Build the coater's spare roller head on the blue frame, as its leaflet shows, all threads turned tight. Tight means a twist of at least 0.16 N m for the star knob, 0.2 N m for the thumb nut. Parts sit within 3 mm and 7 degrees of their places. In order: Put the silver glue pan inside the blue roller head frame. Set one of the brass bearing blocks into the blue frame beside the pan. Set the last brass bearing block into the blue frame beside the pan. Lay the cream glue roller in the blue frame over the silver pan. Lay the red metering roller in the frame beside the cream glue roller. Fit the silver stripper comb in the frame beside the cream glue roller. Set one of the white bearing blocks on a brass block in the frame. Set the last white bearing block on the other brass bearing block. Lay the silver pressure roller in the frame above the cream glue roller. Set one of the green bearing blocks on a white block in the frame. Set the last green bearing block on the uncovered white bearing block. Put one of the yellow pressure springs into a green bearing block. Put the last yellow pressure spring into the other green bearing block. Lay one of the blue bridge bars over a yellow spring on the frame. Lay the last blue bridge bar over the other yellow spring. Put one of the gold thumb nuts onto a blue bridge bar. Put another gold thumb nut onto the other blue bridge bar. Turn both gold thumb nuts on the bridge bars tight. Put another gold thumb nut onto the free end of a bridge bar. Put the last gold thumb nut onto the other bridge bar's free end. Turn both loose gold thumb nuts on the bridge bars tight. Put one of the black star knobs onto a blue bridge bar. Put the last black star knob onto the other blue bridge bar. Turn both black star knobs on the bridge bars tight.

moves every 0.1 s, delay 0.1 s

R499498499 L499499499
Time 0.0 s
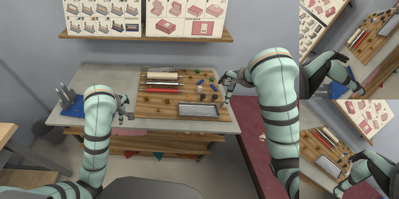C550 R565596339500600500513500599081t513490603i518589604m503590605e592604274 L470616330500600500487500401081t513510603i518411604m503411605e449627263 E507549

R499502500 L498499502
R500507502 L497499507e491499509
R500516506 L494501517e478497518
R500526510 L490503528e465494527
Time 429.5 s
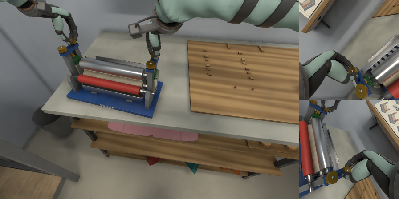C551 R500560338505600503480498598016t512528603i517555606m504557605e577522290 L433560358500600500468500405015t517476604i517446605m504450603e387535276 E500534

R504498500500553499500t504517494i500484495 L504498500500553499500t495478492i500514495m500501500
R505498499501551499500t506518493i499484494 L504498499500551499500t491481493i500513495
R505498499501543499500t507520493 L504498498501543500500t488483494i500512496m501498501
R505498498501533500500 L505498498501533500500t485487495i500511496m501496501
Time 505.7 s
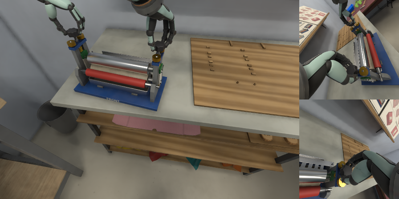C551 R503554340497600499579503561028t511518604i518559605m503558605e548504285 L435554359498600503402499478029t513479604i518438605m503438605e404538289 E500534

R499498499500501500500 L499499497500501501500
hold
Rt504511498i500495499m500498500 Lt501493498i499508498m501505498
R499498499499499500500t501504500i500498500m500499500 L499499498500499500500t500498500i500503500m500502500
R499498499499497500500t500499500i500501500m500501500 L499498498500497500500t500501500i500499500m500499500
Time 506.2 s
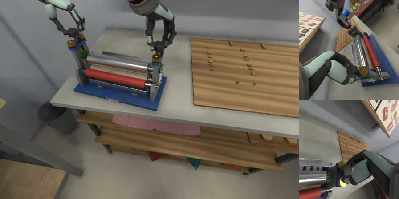C551 R502554340498600500583502556028t510518604i518559605m503559605e546504284 L435553359498600503401498484029t513480604i518439605m503439606e406537290 E500534

R500498499499493500500t500499500i500501500m500501500 L499498497500494500500t500501500m500499500
R500498499500488500500t500498500i500502500m500502500 L500499498500489501500t500502500i500498500m500498500
R499499498500478500500t500498500i500503500m500503500e523513509 L500499498499478501500t500503500i500498500m500498500
R500499498499468501500t501495500i500505500m500505500 L501499498499467500500t500506500i500496500m500496500
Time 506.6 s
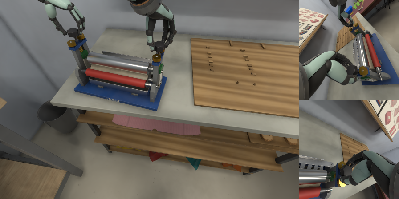C551 R503554340498600499576502565032t510516604i518561605m503560605e549505285 L435553359497600503403498474033t513481604i518436606m503436606e403538289 E500534

R501499498499461501500t502496500m501505500 L502498499500460500500m500497499
R501499498500456500500 L502498499501456500500i499498499m500499499
R501498498500455500500t502499500 L502498499501455499500
R501498498500455501500t501500500 L502498499500455499500i500501500
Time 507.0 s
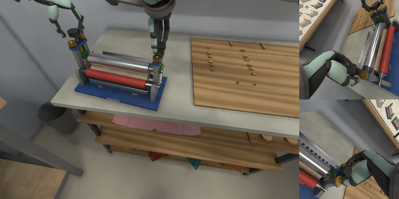C551 R502554340499600497529503596041t511512604i518565605m503566605e566514289 L435554359495600500434497425041t513486604i518433606m503433605e393538282 E500534

R502499499500454501500 L501498499500454499500
R502500499499454500500 L501498500500454500500
R501500498499454500500 L501498500500454500500i500501500
R501499498500454500500 L501498500500454500500e524480511
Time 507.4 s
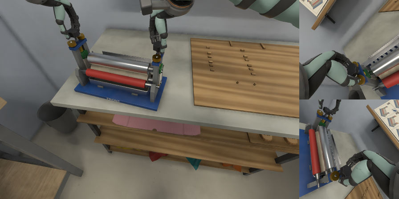C551 R502554340501600497460503592041t512512604i518565605m504566605e578527291 L435554360497600498498498400041t513487604i518433605m503433605e392532281 E500534

R501499498500454501500 L501498499500454500500
R501499498500454501500 L501498499500454500500
R501499499500454500500 L501499499500454500500
R500499499500455500500 L500498499500455500500
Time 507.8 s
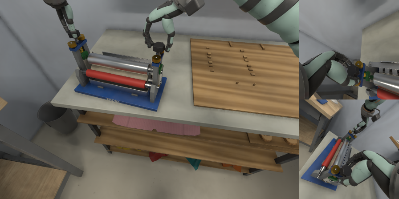C551 R502554340502600498410503544041t512512604i518565605m504566605e578538294 L435554360499600496563498422041t513487604i518434605m503433605e403523285 E500534

R500499498500462500500 L500498499500462500500
R500498498501472500500 L500497498500472501500
R500498498501485500500 L500497497500485501500
hold
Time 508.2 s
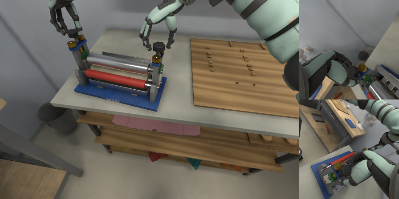C551 R503554340502600499401502488041t512512604i518565605m504566605e569540296 L435554360501600496595498469041t513488604i518434605m503433605e418517289 E500534

hold
hold
R500499499500502499500t500503500i500497500m500497500 L501499499500501500500t500497500i500503500m500503500
R500499499500503499500t500509500i500492500m500492500 L501499499500502500500t500492500i500508500m500508500
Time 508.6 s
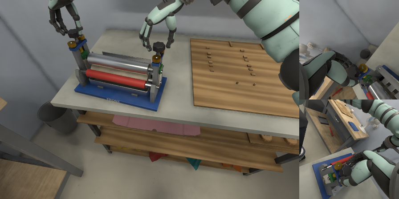C551 R503554340502600500401502484041t512512604i518565605m504566605e568540296 L435554360501600496596498472041t513488604i518434605m503433605e420517290 E500534

R501498499500504500500t500512500i500488500m500488500 L500499498500504500500t500488500i500512500m500512500
R500498498500507500500t500502500i500499500m500499500 L500498498500507500500t499500500i500506500m500506500
R500498498500512500500t501505499i499497499m500501499 L500498498500512499500t500497499i500499499m501497499
R500499499500517500500t502510497i499494498m500500498 L500499498500518499500t500492498i500501499m501497499
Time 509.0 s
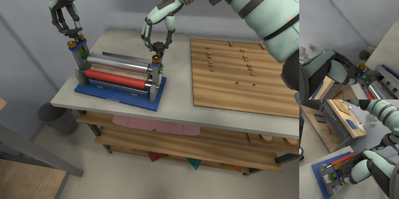C551 R502554340503600499400503491030t511517605i518561606m504559606e569540296 L435554360500600496594498466030t513484605i518442606m503442606e418517289 E500534

R500499499500527500500t503509498i499495499m500499499 L500498498500528500500t500490498
R500498498500537500500t502504499i500498499m500501500 L500498497500537500500i500504499
R499498498501545500500t502505499i500496499m500500501e517493494 L499498497501545500500t499491499i500505499m500501500
R498498499501549500500t502506499i500495499m500499500 L499498498500549499500t499490498i499507498
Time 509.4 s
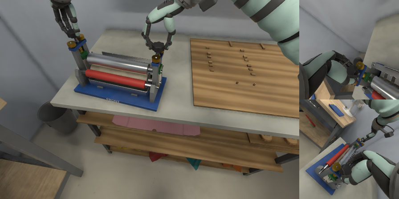C551 R502554340503600498405503532030t512518604i518561605m504561605e576538294 L435554360499600496573498432031t514482604i518440605m504439605e407521286 E500534

R498498499500550500500t503508499i499494499 L499498498500551499500
R499498499500551501500t503510498i499494499m500498499 L499498497501552500500t499488497i499510498m500505499
R499498499500551500500t503512498i499493499 L498498497501552500500
R499498499500551500500 L498498498500551499500t498489498i500511498
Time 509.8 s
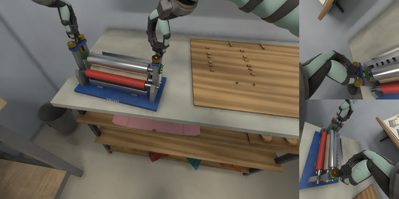C551 R502555340501600497453503588030t511517604i517560605m504560605e579529291 L436554360496600497505498400030t514481604i517439605m504439605e393531281 E500534

R499498499500552500500t504514497i500492498m500497499 L498498498500551499500
R499498500500552499500 L498498498500551500500
R499498500500551499500 L498498498500551500500
R499498500500550499500i500492499 L498498498500550499500
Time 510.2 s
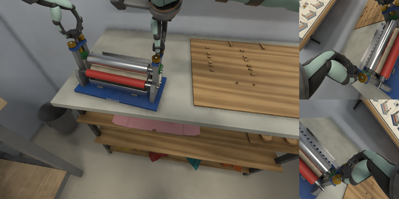C551 R502555340498600497529504596029t511518604i517560605m504560604e566514289 L435554360495600500434497425029t514481604i518439605m504439605e392538282 E500534

R499497500500542499500 L498498498500542499500
R499497499501531499500 L499498498500532500500
R499497499501517499500 L499498498500518501500
hold
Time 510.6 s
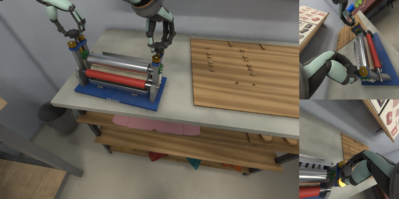C551 R503555340497600499580503561029t510518604i518560605m503560604e548505286 L435554360498600503402498479029t513480604i518439605m504438605e404538290 E500534

R499497499499501500500t507514497m500497500
hold
hold
R499498500500498500500t505511498i500494498m500498499 L499498498500499500500t499493498i500509498m500505499
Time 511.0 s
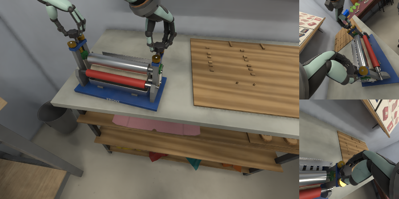C551 R502555340497600499583503556029t510518604i518560605m503560605e546505285 L435554360497600503401498484029t513480604i518439605m504438605e406537290 E500534

R499498500500497500500t501504500i500498500m500499500 L499498498500497500500t500498500i500503500m500502500
R499498500500494500500t500499500i500501500m500501500 L499498498500494500500t500501500i500499500m500499500
R499498499499488500500t500499500i500501500m500502500 L499498498500489500500t500501500i500498500m500499500
R499498499499478500500t500498500i500502500m500503500 L499499498500478500500t500502500i500498500m500498500
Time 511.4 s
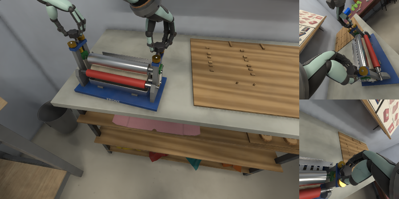C551 R503555341498600500580502560031t510517604i518561605m503560605e548505285 L435554360497600503402498479031t513481604i518438606m504437606e404538290 E500534

R500498498499468500500t500498500i500503500m500503500e531518511 L500499499500467500500t500503500i500498500m500498500
R501498498500460500500t500497500i500504500m500504500 L501498499500460500500t500504500i500497500m500497500
R501499498500456501500i500504500 L502498499500455499500
R501498498500455501500t501498500 L503498499500454499500i499499499m500500499
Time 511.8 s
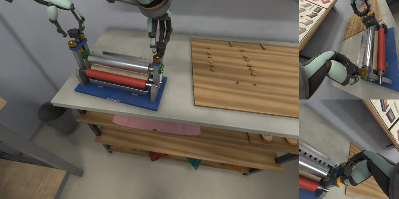C551 R502554340499600498545503589036t510515604i518563605m503563605e561511288 L435554359496600501421497438037t513483604i518434606m504434606e395539284 E500534

R501499498500454500500t502499500m500501500 L502498499500454500500t500502500
R502499498500454500500t502499500 L501498499500454500500t500502500i500501500m500501500
R502499499499454500500 L501498499500455499500t500502500
R501499499499454500500 L501498500500454499500
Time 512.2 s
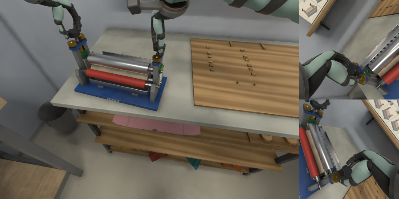C551 R502554340501600497477503597040t512513604i518566605m503565605e576524291 L435554359496600498480497402040t513486604i518433605m504434605e391533280 E500534

R501499498500454501500 L501498500500454500500
R501499498500454501500 L501498500500454500500
R501499499500454500500 L501498499500454500500
R500499499500454500500 L501498499500454500500
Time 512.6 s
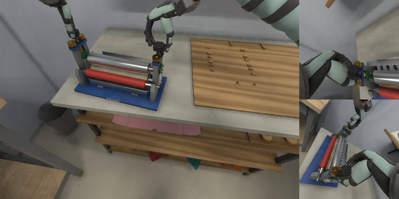C551 R502554340502600498419503559041t512513604i518566605m503566605e580536293 L435554360499600496548497413041t513487604i518434606m504434605e400525284 E500534

R500499498500456500500 L500498499500456501500
R501499498500463500500 L500498498500463501500
R500499498501472500500 L500498498500472500500
R500499498501485500500 L500498498500485500500
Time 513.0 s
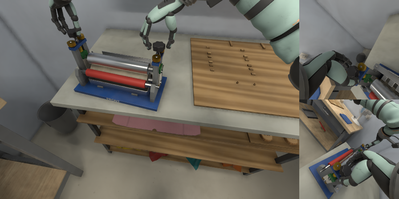C551 R503554339502600499400502498041t512513604i518566605m503566605e571540296 L435554360501600496591498459041t513487604i518434606m504434605e415518288 E500534

R500498498 L500498498500495500500
hold
hold
Rt501503500i500497500m500498500 L501499498500501500500t500497500i500503500m500503500
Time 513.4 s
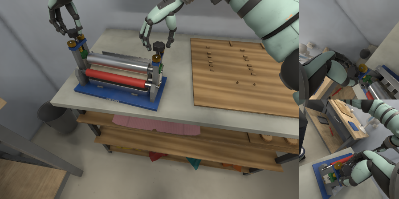C551 R503554339502600500401502485041t512513604i518566605m503566605e568540296 L435554360501600496596498473041t513488604i518434606m504434605e420517289 E500534

R500499499500502500500t501509500i500492500m500492500 L501499498500503500500t500491500i500509500m500509500
R500498499500505500500t501512500i500488500m500488500 L500498498500505500500t500488500i500513500m500512500
R500498498500507500500t500501500i500498500m500499500 L500498498500507500500t500499500i500502500m500501500
R500498498500511500500t501504499i500499499 L499499498500511500500t500495499i499500499m500497499
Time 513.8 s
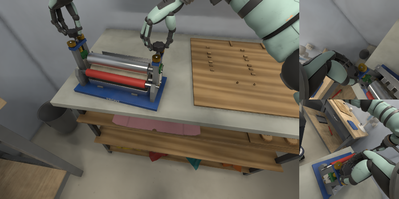C551 R502554340502600500401502489031t512517605i518561606m503560605e569540296 L435554360501600496595498468031t513484605i518441606m504441606e419517289 E500534

R500499499500518500500t502510497i500496498m500501498 L500499498500517500500t500490497i499502498m500498498
R500499499500528500500t502514497i499494498m500498499 L500499498501528500500t500486497i499506498m500501499
R499498498500537500500t502508499i500497500m500499500 L500498498501538500500t500488497
R498498498500544500500i499495499m500498500 L499498498500545499500t500487498i500509499m500504500
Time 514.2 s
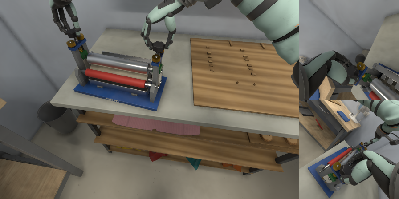C551 R502554340503600499401503517030t512518604i518560605m503561604e574540295 L435554360500600496582498443031t514483604i517439605m504439604e410520287 E500534

R498498499500549500500t503508499i500494499 L499498498500549499500i500510498m500504499
R499498499500550500500t503510498m500497499e502478495 L499498497500551500500m500504499
R499498499500551500500t503512498i500494499 L499498497500551500500
R499498500500551500500t503514497i499493498 L499498498500551499500t499488497i500511497m500504499
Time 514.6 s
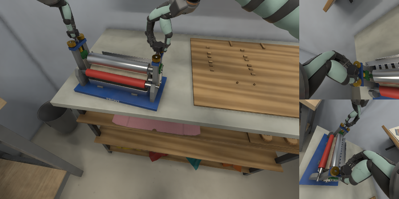C551 R502554340502600497437503578029t511518604i518559605m503560605e580531292 L436554360497600497525497403029t514481604i517439605m504440605e396529282 E500534

R499498500500551500500i499493499 L499498497500552499500
R499498500500551500500t504514497 L499498497501552500500
R500498500500552499500 L499498498500551499500
R500498499500552499500 L498498498500551499500
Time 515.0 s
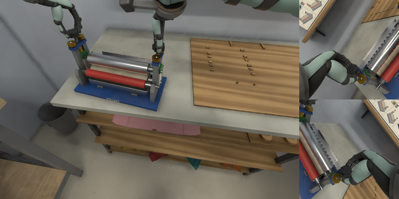C551 R502554340498600497509503600029t511518604i518558605m503560604e570517290 L436554359495600500449497414029t514481604i517438605m503440605e391537281 E500534

R500498500500550499500 L499498497500550500500t498490498i500513498m500506499
R500498500500542499500 L499498497500542500500
R500497499500531499500 L499498498500532500500
R500497499500517499500 L499498498500518500500
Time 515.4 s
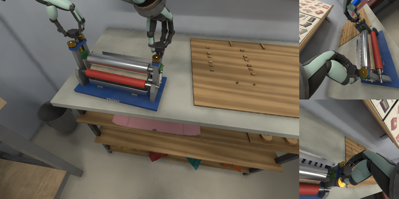C551 R502555340497600498573503568028t511518604i518558605m503560604e551506286 L435554359497600502405498468029t513480604i517438606m503439605e401539288 E500534

Rt505515497i500493498m501496499
hold
R500498499500500500500
hold
Rt504511498i499495499m500497500 Lt500492498i500510498m500505498
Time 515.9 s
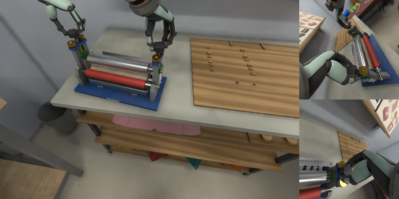C551 R502554340497600499583502556028t512518604i518558605m503560604e546504285 L435554359498600503401498483029t513481604i517438606m503439606e406537290 E500534

R499498499500499500500t501504500i500498500m500499500 L499499497500499500500t500497500i500503500m500502500
R499498499499497500500t500499500i500501500m500501500 L499498497500497500500t500501500i500499500m500499500
R499498499499493500500t500499500i500501500m500501500 L499498498500494501500t500501500i500499500m500499500
R499498498500488500500t500498500i500502500m500502500 L499499498500489501500t500502500i500498500m500498500
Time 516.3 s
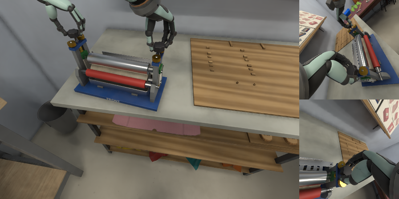C551 R502554341498600499581502559031t511517605i518559605m503561605e547504285 L435554359498600503402498480032t512482605i517436606m503437606e405538290 E500534

R500498498500478500500t500498500i500502500m500502500 L500499498500478500500t500503500i500498500m500498500
R500499498499468500500t500495500i500505500m500505500e534519511 L500499499500467500500t500505500i500496500m500496500
R500499498499460500500t501496500i500505500 L501498499500460500500i500497499m500497499
R501499498500456500500i500504500m500503500 L502498499500456499500i500499499m500499499e480493484
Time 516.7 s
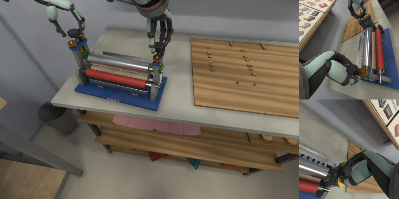C551 R502554340498600498552503585037t511514605i518563605m503564605e557508287 L435554359496600501417497444039t512485604i518433606m503434606e397539286 E500534

R502498498500455501500t501499500 L503498499500455499500i500501499
R502498498500454501500 L502498499500455500500
R502499499500454500500 L502498499500454500500t500501500i500501500
R501500499499454500500 L501498499500454500500
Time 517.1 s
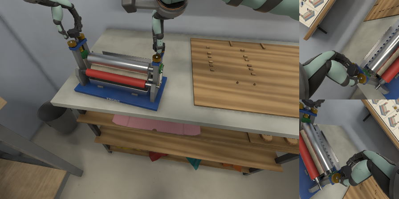C551 R502554340500600498485502599041t512512604i518566605m503566605e573521291 L435554359496600498472497404041t512487604i518433605m503433605e391534280 E500534

R501499499499454500500 L501498500500454500500
R501499499500454501500 L501498500501454500500
R501499498500454501500 L501498499501454500500
R501499498500454500500 L501498499500454500500
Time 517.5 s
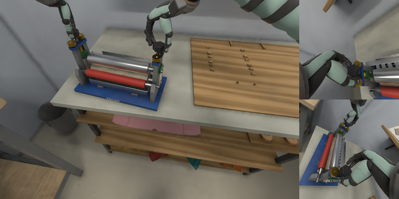C551 R502554340502600498425503566041t512512604i518566605m503566605e580534292 L435554360498600497540498408041t512487604i518434605m503433605e397526282 E500534

R501499498500454500500 L500498499499454500500
R500499498500456500500 L500498499500455500500
R500499498501463500500 L500498499500463500500
R500499498501472500500 L500498498500473500500
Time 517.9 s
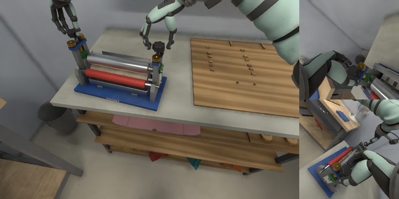C551 R503554339502600499400503504042t512512604i518566605m503566605e573540295 L435554360501600496589498454041t512487604i518434605m503433605e412519287 E500534

R500498498500485500500 L501498497500485500500
hold
hold
hold
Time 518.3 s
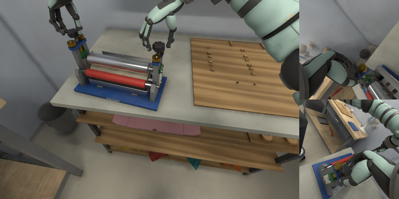C551 R503554339502600499401502485042t512512604i518566605m503566605e568540296 L435554360501600496596498472041t512488604i518434605m503433605e420516289 E500534

Rt500503500i500497500m500498500 Lt500497500i500502500m500502500
R500499499500502500500t500509500i500492500m500492500 L500499499500502500500t500492500i500508500m500508500
R500499499500505500500t500512500i500488500m500488500 L500498499500504500500t500488500i500512500m500512500
R500498499500507500500t500509500i500492500m500491500 L500498498500507500500t501500500i500511500m500511500
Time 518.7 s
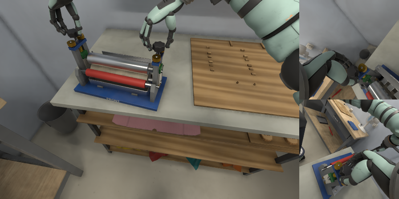C551 R503554339502600499401502487033t512516605i518562605m503562605e568540296 L435554360501600496595498470035t512485605i518438605m503438605e419517289 E500534

R500498498501511500500t501503499i500499499m500502500 L500499498500512500500t501497499i500499500m501497500
R500499498500518500500t502508498i499497499m501502499 L500499498500518500500t501491498i500501499m501495499
R500499499500528500500t502513497i499494498m501500499 L501499497500527500500t500485497i500503498m501496499
R500498499500537500500 L500498497500537500500i500505498m500501499
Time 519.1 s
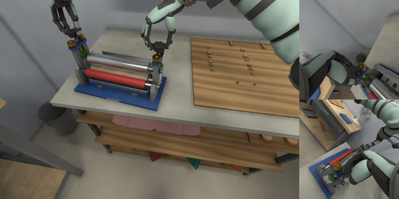C551 R503554339503600499401503510029t512518604i518559605m503560605e572540295 L435554360500600496586498449031t514483604i518440605m504439605e414518288 E500534

R499498499500544500500t502514497i499490498m500495499 L499498498500545500500t498487497i500508498m500505499
R498498499500549500500 L498498498500549499500i500510498
R498498499500550500500 L498498498501551499500
R499498500500551500500t503514497 L498498498501551499500
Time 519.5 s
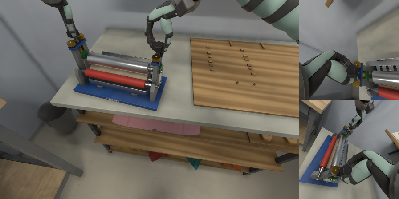C551 R502554339502600498430503571027t512519604i518559605m504559605e580534292 L436554360498600496534497406028t514480604i518440605m504440604e399525284 E500534

R499498500500551500500 L498498497500551500500
R499498500500551500500 L498498497500551500500
R499498499500551500500 L498498498500551499500
R499498499500552500500 L498498498500551499500
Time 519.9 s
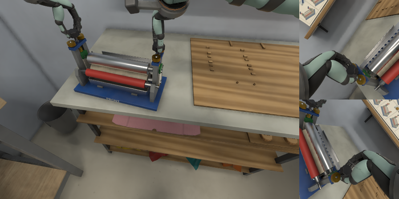C551 R502554340499600497500503600027t511518605i518558605m503558605e574520290 L436554359495600499458497409027t514479604i518439605m504440605e391534280 E500534

R500498500500552499500 L498498498500551499500t497490498m500504499
R500498500500549499500 L498498498500550500500
R500498499500541500500 L499498498500542500500
R500498499500531500500 L499498498500531500500
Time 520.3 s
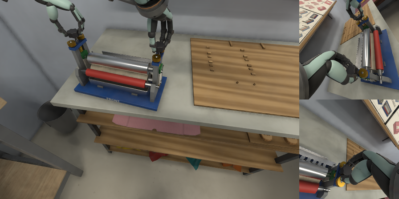C551 R503554340497600498568503573027t511518605i517558605m503558605e555507287 L435554359497600502407498462027t513479604i519439605m503439605e398539286 E500534

R499498499500517499500 L499498498500517500500
R499498499500506499500 L500498498500506500500
Rt505516496i500492498m500497499
hold
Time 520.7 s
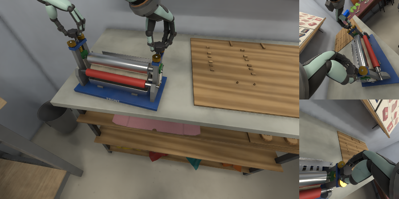C551 R503554340498600500583502556027t510518605i517558605m503559605e546504284 L435554359498600503401499484027t512479604i518439605m503439605e405537290 E500534

Rt504512497i500494498m500498499 Lt499493498i499508498
R499498499499498501500t501504500i500498500m500499500 L499498498500499501500t500498500i500503500m500502500
R499498499499497501500t500499500i499500500m500501500 L499498498500497501500t500501500i500499500m500499500
R500498499500494500500t500498500i500501500 L499498498500494500500t500501500i500499500m500499500
R499498499499488500500t500498500i500502500m500502500e511509507 L500499498499489500500t500502500i500498500m500498500
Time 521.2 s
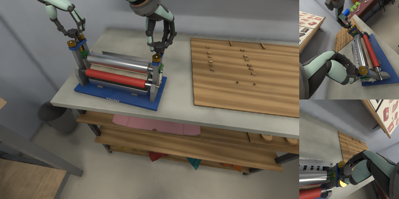C551 R502554340497600499582503558029t510517605i518559606m503559605e547504285 L435554359497600503402498482029t512480604i519438606m503438605e404537290 E500534

R499498498499478500500t500498500i500503500m500503500 L501499499499478500500t500503500i500499500m500498500
R500499498500468500500t501495500i500506500m500506500 L501498499500467500500t500506500i500496500m500496500
R500499498500460500500t502496500m501506500 L501498499500460500500t500506500i499497500m500496500
R501499498499456500500m501504500 L501499499500455500500i499497500
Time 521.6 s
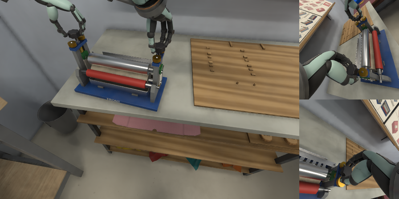C551 R502555340498600498559502581035t510515605i517562606m503563605e556508287 L435554359496600502412497452035t512483604i519434606m503435605e397539285 E500534

R502499498499455501500t502499500m500501500 L502498499500454499500i499500500m500500499
R502499498500454501500t501500500m500499500 L503498499501455499500m500501500
R502499499500454501500 L502498499500455500500
R501499499500454500500 L501498499500454500500i500501500m500501500
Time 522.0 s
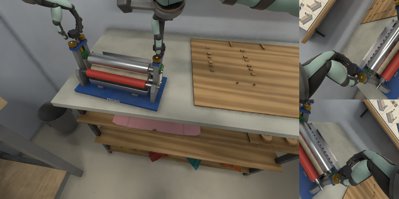C551 R502555340500600497494503600042t512512605i518566605m503567605e573520290 L435555360496600499463498407042t512487604i518433606m503433605e391535280 E500534

R501499498500454500500 L501498500500454500500
R501499498499454500500 L501498500500454500500
R501499499499454501500 L500498500500453500500
R501499499500454501500 L500498499500454500500
